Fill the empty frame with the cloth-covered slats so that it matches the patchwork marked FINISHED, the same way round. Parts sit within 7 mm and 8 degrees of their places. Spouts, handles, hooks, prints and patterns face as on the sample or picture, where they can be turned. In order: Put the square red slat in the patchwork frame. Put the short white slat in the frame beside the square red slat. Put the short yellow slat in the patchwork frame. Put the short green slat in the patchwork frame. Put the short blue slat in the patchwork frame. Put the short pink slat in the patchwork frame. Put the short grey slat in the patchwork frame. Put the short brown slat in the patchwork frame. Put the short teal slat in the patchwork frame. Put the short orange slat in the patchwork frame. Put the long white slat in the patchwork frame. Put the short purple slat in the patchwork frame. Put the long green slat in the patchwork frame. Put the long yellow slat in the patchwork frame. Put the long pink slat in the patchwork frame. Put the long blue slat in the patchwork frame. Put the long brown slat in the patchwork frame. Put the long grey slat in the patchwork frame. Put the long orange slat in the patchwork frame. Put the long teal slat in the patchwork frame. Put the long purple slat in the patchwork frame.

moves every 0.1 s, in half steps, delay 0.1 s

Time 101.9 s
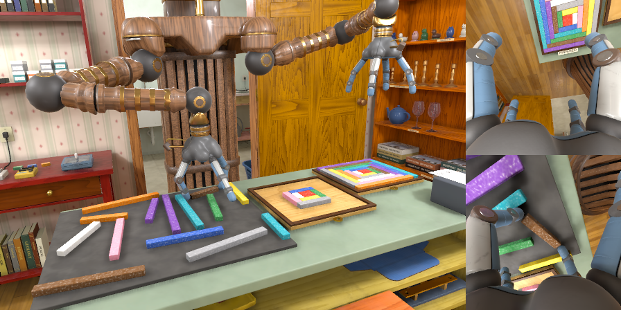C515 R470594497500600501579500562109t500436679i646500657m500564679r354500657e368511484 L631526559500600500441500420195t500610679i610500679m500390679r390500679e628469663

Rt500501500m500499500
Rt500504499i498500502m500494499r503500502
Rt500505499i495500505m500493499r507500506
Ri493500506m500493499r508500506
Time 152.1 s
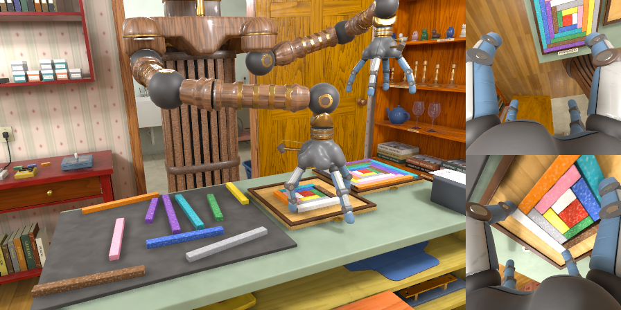C515 R553592463499600501594501535142t500418679i628500671m500579679r372500671e451512482 L631526559500600500441500420195t500610679i610500679m500390679r390500679e628469663

R498496501t500498500m500502500
R498488501t500497500m500503500
R498476501t500495500i506500496m500507500r493500495e504484499
R495468503t500497500i512500492r487500491e503480498
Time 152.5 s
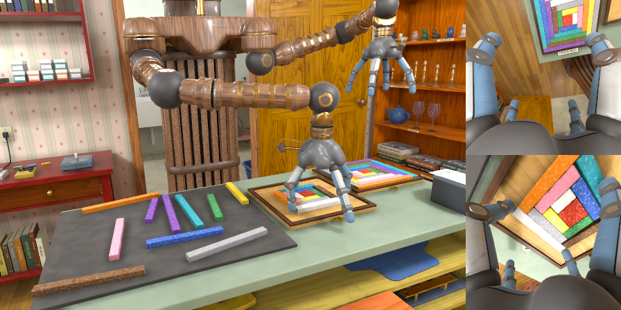C515 R553591463499600500594501535147t500415679i628500671m500582679r372500671e451512482 L631526559500600500441500420195t500610679i610500679m500390679r390500679e628469663

R485464503499496498500i513500491r486500490e491482494
R471464503500492500500i511500492r490500492
R451468502500486500500i507500494r494500495
R435478503502480499500
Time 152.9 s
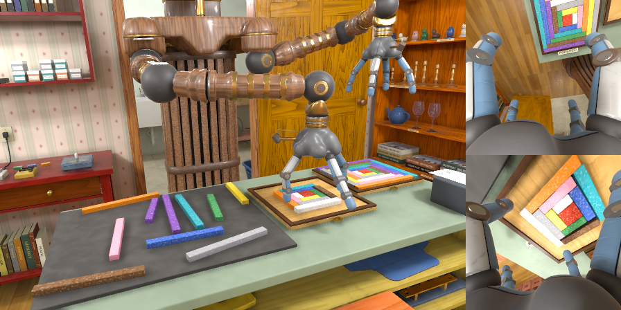C515 R549584463500600499592501539154t500413679i643500660m500586679r358500661e447508480 L631526559500600500441500420195t500610679i610500679m500390679r390500679e628469663

R416488504502476499500i502500498r496500497e422496480
R405494506501472502500r498500498e414496483
R398496506501470502500i501500499e409498487
R395498505501470502500e407498490
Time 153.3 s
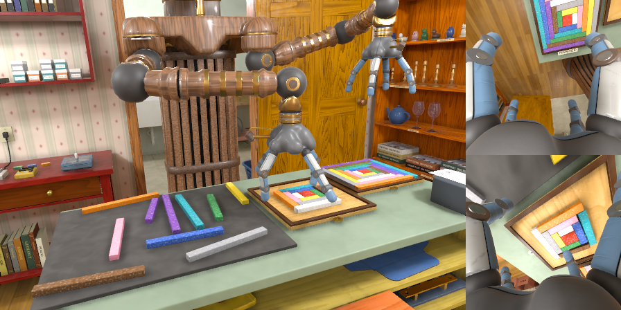C515 R531582464500600499582500557154t500413679i645500658m500587679r355500658e429506476 L630526559500600500441500420195t500610679i610500679m500390679r390500679e628469663

R392498505501470502500e403500495
R392500505501470502500e406502500
R392500505501470502500e402500505
R392500505501470502500e407496509
